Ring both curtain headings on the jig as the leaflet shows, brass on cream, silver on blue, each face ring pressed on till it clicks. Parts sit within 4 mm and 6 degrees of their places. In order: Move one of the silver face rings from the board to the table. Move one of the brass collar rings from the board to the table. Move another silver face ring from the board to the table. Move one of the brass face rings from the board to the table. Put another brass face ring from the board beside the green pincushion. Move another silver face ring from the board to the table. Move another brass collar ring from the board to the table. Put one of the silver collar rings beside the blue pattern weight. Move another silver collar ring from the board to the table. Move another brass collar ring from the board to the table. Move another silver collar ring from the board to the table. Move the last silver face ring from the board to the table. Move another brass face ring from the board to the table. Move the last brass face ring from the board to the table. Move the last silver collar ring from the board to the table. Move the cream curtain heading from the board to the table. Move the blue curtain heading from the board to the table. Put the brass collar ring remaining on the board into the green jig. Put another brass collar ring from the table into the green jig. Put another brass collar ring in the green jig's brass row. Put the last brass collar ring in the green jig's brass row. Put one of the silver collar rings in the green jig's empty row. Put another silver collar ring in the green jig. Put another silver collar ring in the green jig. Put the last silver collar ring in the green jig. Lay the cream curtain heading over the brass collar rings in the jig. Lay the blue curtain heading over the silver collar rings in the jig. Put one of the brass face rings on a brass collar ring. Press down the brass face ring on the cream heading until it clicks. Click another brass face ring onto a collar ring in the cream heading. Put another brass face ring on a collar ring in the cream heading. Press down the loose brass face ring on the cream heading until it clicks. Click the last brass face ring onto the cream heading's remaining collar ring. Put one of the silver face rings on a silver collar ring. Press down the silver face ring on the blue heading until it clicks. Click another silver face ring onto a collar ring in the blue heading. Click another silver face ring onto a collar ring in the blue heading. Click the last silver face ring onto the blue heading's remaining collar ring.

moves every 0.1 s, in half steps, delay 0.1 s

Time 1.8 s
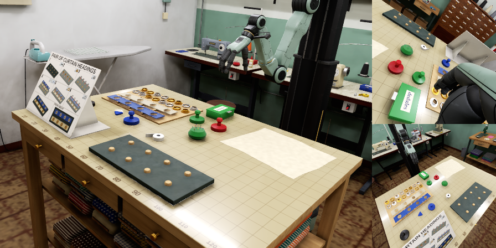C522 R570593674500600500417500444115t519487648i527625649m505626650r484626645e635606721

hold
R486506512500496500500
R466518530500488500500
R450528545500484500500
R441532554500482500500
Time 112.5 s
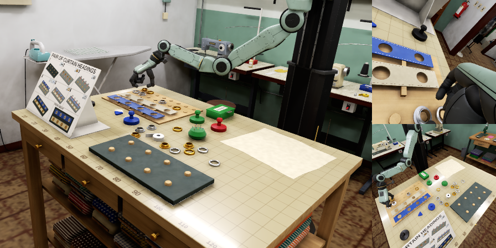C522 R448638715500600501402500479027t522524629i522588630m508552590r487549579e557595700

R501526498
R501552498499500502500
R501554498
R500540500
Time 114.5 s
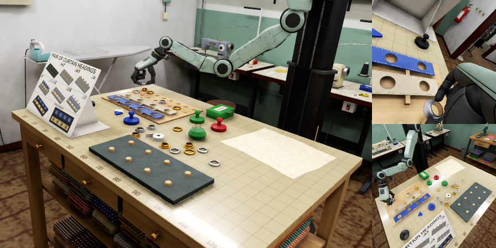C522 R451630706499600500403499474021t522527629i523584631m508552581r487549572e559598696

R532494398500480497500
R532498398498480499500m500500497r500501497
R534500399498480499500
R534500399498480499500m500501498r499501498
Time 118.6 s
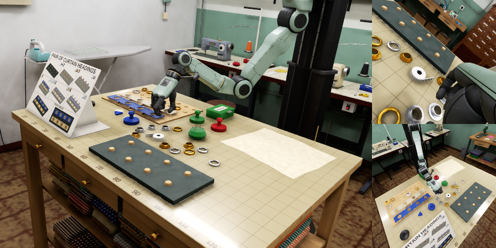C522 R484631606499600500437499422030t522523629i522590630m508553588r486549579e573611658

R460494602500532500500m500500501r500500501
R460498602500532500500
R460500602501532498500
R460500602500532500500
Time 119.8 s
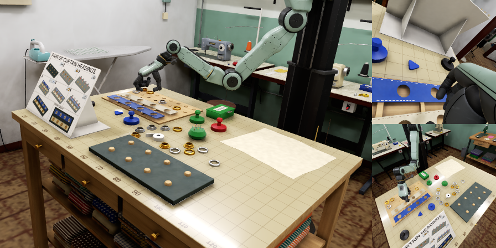C522 R458630674500600499401500486029t522523629i522590630m508552590r486549580e565606681

R460498599502532501500
R460500599502532501500
R462502601502532501500
R463506599502532501500
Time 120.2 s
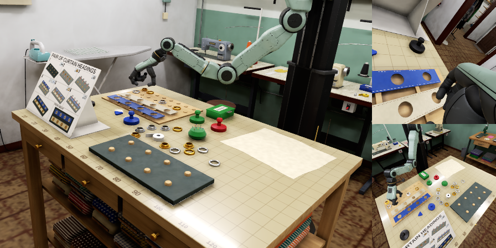C522 R449630697501600499401501510029t522523629i522590630m508552590r486549580e559600688

R461516598502530501500
R462528593502528501500
R469534576503526502500
R476532557503520502500
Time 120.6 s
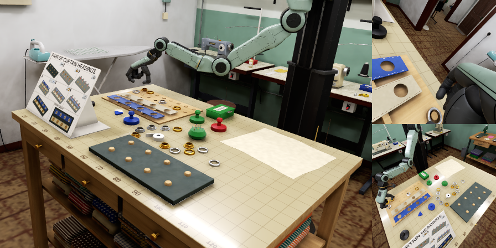C522 R440635721501600499406501535030t522523629i522590630m508552590r486549580e552591695

R487520528
R497506508
hold
hold
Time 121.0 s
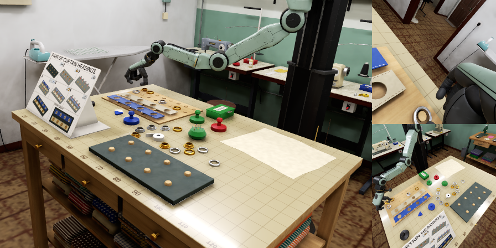C522 R439638725500600500408500539030t522523629i522590630m508552590r486549580e551589696

hold
hold
R498526499500502500500
R498550499
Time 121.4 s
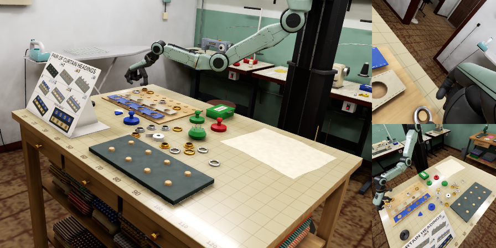C522 R438640725500600500408500539030t522523629i522590630m508552590r486549580e551589696

R498554499
R498540499
R500520500
hold
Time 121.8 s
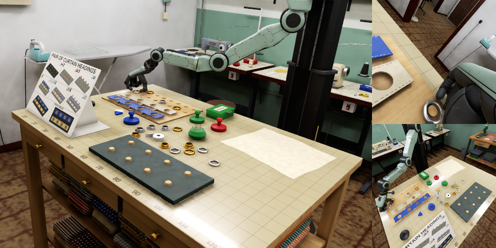C522 R438649724500600500408500539029t522523629i522589630m508552590r486549580e551589696

R503502500
Ri500501500
hold
hold
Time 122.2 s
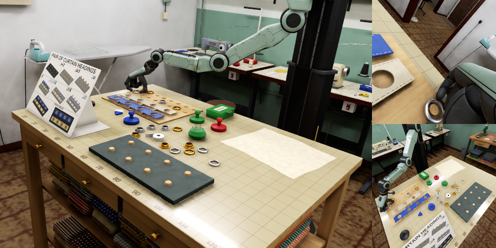C522 R438649724500600500408500539030t522523629i522590630m508552590r486549580e551590696

Rt500503500i500497501
Rt500505500i500495501
hold
Rt500504499i500495500
R500502500t500502500i500495500
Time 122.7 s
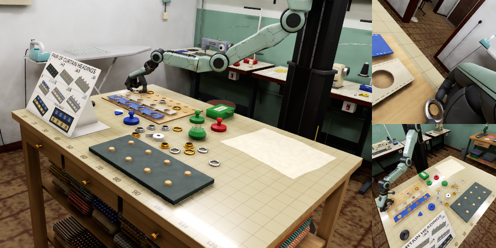C522 R438649724500600500408500539023t522527629i522586630m508552590r486549580e551590696

Rt500500499i500498499m500500499r500500499
Rt501502499i501497499m500500496r500500496
hold
R500480500t501504499i501497499m500500496r500500496
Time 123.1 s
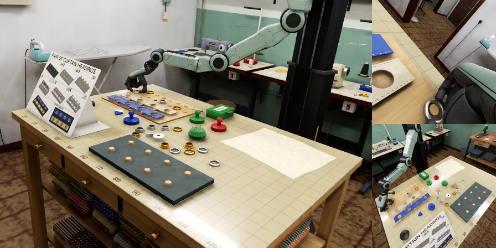C522 R438649724500600500408500539023t523527629i523584630m508553586r486549576e551589696

R500444500i500496499m500500496r500500497
R505418489t500504499m500500496r500500497
R516414467500498500500m500500496r500501497
R531432441t500502500i500498500m500500496r500501497
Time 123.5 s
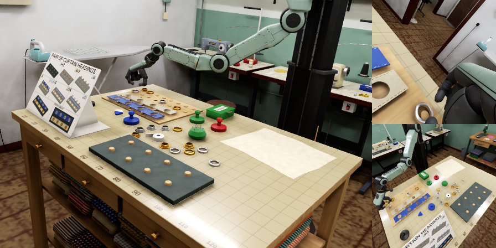C522 R441632720499600500408499539017t523531628i523581629m508553581r486550572e553592694

R539466422501496498500t500499501i500500501m500500508r500499507
R528492444t499502501i500497501
Rt499504501i500496501
R500500500497500498500
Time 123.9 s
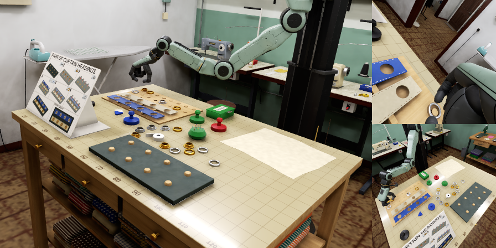C522 R446630710499600501407499537012t522533629i523577630m508552589r486548579e557598689

Rt500504500i500495500
Ri501495500
Rt500502500i500495500
Rt500502500i500495500
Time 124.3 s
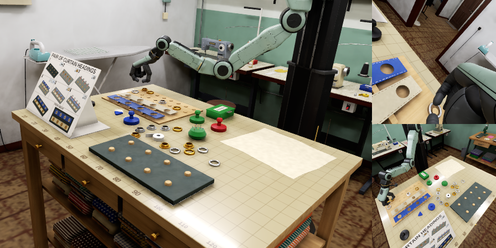C522 R446630711500600500407500537007t522537629i524572631m508553589r486548580e556597689

Rt500503500i500495500
Rt500503500i500495500
Rt500504500i501495500
Rt500504500i501495500
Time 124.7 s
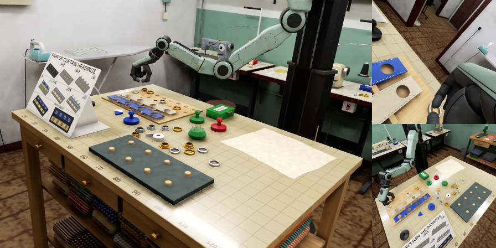C522 R446630711500600500407500537000t522540629i525567631m508553589r486548580e556597689

Rt500505500
R497500508t500499500i499507500
R487502528500502500500t500495500i498512500
R477508545t500490500i498514500
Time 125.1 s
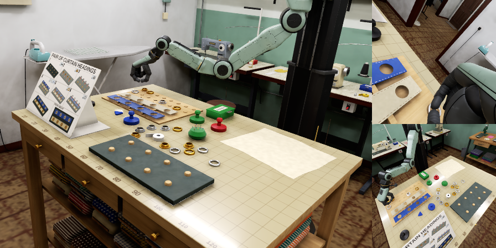C522 R444630715500600500408500538004t522540629i524573631m508553589r486548580e555596691

R472522552t500489500i498512500
R475534548502502501500t500489500i499511500
R481536536t500489499i499511499
R489528519t500492500
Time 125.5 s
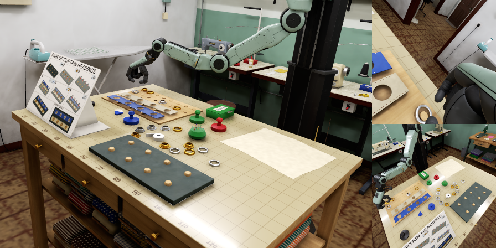C522 R439637724501600500408501539025t522526629i522587630m508553589r486548580e551590696

R497512508t500495500
hold
hold
hold
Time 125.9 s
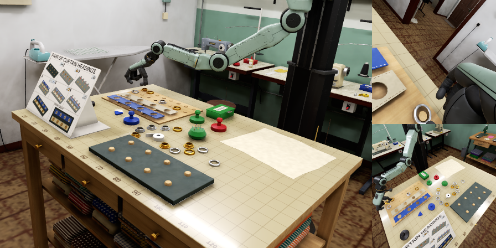C522 R438638724500600500408500539029t522523629i522589630m508553589r486548580e551589696

R494518498
R490536497
R492542497
R496536499
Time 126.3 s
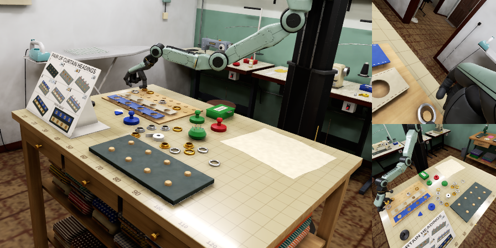C522 R437644724500600500408500539029t522523629i522589630m508553589r486548580e550588696

R500528500499500502500
R500520500
R500514500
R500504500
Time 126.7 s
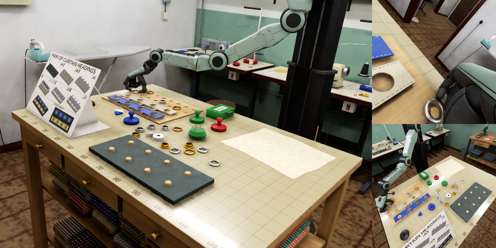C522 R437649724500600500408500539029t522523629i522589630m508553589r486548580e550588696

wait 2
Ri499501501
hold
Rt500503500i500497501
Rt500505500i500495501
Rt500504500
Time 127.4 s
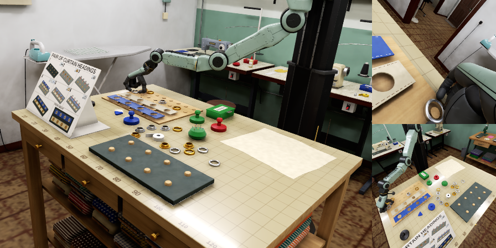C522 R437649724499600500408499539026t522525629i522587630m508553589r486548580e550588696

Rt500504500i500495500
Rt500503500i501495500
Rt500499499i500499499
Rt500501499i500497499m500500498r500500498
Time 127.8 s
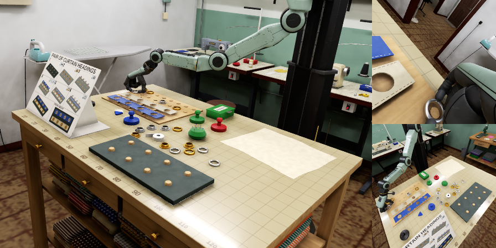C522 R437649724499600500408499539023t522527629i523584631m508553589r486548580e550588696

Rt500502499m500499496r500500496
Rt501504499
Ri501496499m500500496r500500496
Rm500500496r500500497
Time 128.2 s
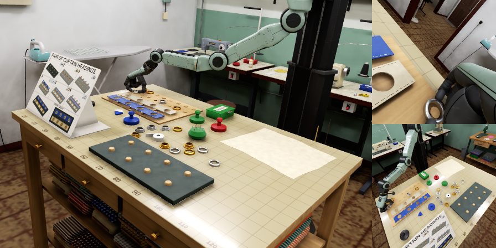C522 R437649724500600500408500539022t522527629i523584630m508552585r486548575e550588696

Rm500500496r500501497
Rm500500496r500501497
R500480500
R500444500m500501497r500501497
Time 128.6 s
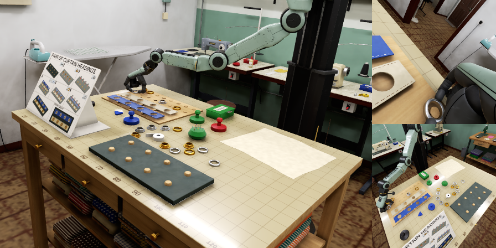C522 R437646724500600500408500539022t523528629i523584630m508552580r486549571e550588696

R504418488
R518416469
R530434445501498498500
R539464422501496498500
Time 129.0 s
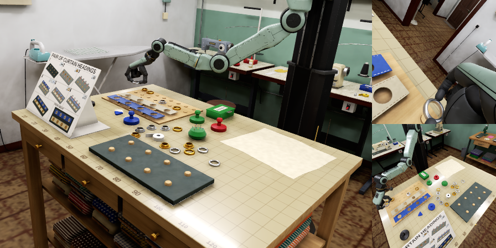C522 R442630715499600501408499538022t523528629i523584630m508553578r486550569e553593693

R547490408500496497500
R551500403498494499500
R552500402498494499500
R553500403500496497500
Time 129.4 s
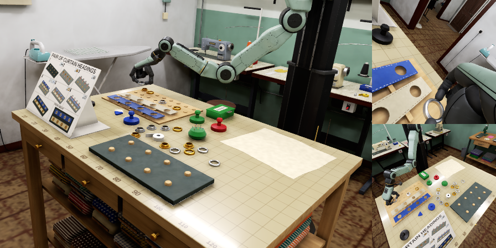C522 R451629697499600500406499535022t523528629i523584630m508553578r486550569e562604683

R552500402500496497500
R551502403500496497500
R551502403500494497500
R552500402
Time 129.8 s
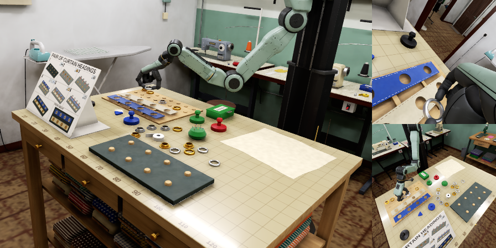C522 R464629673499600501405499532022t523528629i523584630m508553578r486550569e570611673

R552500402498496499500
R551502403498494499500
R551502403
R552500402500496497500
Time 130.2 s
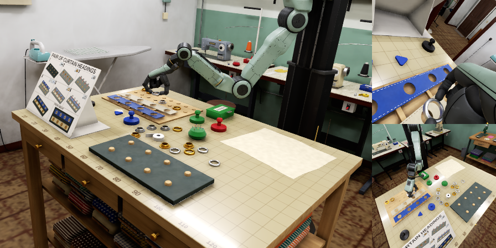C522 R474630654499600500404499529022t523528629i523584630m508553578r486550569e578616665

R552500402500494497500
R551500403
R552502404498496499500
R552500404498494499500
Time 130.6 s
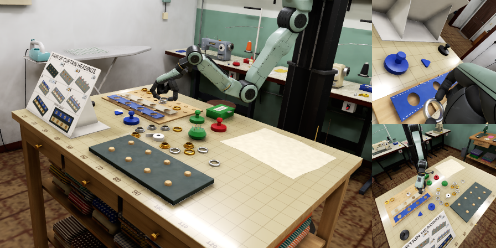C522 R486630633499600500403499526022t523528629i523584630m508553578r486550569e585618657

R552500404
R549500405500496500500
R551500406500494500500
R552500404
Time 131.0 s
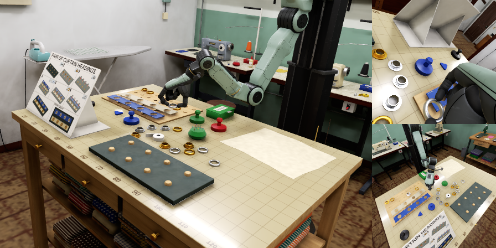C522 R499630609499600500403499522022t523528629i523584630m508553578r486550569e590618649

R552500404500496497500
R551500406500494497500
R549500405
R551500406500496500500
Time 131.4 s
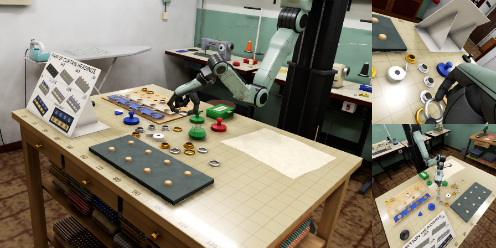C522 R509630590500600500402500520022t523528629i523584630m508553578r486550569e593616639

R551500406500494500500
R551498406498494499500
R552500404498496499500
R551500406498496499500
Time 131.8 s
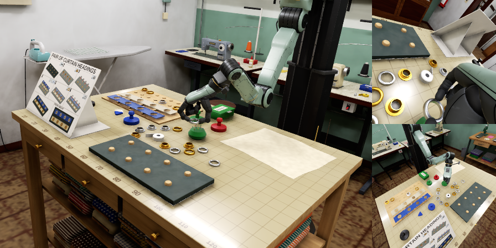C522 R522630566500600501401500516022t523528629i523584630m508553578r486550569e597613629

R551500406498496499500
R551498406500496500500
R551498406499494502500
R551500406497494500500
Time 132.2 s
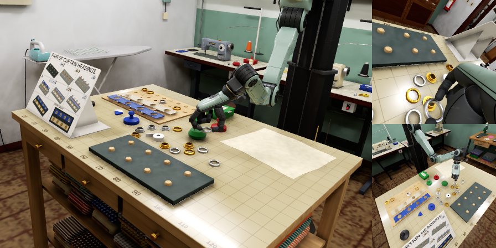C522 R533630545499600501401499512022t523528629i523584630m508553578r486550569e600606617

R551500406498496499500
R550500408498496499500
R549504409498494499500
R546512412
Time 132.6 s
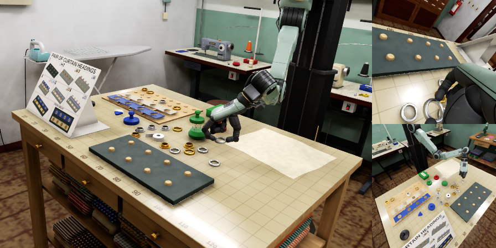C522 R543630526500600501400500510022t523528629i523584630m508553578r486550569e604596605

R538530431497496500500
R521554464
R505568489
R498568499
